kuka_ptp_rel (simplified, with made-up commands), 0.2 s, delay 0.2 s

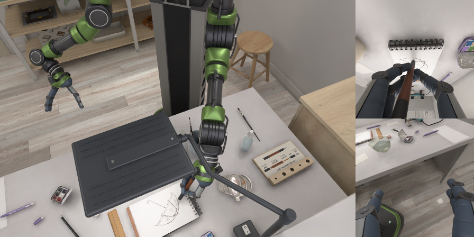R joints 58 1 65 43 -110 -14, 380 -370 94, 66 35 -67, 45 -89 -3, 126, tips 0 -75 146, 12 74 147, -12 74 147. L joints 15 -4 77 6 -20 -146, 538 275 89, 40 -35 -85, 73 68 7, 0, tips 0 5 145, 12 -15 147, -12 0 144. Torso joints 797. Base. Camera 829 384 922, -55 -25 -80, -38 93 -3

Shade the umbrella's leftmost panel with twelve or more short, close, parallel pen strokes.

L: PTP_REL {A1 -1.06, A2 0.85, A3 -1.05, A4 -2.33, A5 0.26, A6 2.82}
L: GRIP(0.6)
L: SET_thumb({thumb_x 0.0, thumb_y 1.9, thumb_z 1.0})
L: SET_index({index_x 0.0, index_y -1.5, index_z 1.0})
L: SET_middle({middle_x 0.0, middle_y -1.3, middle_z 0.3})
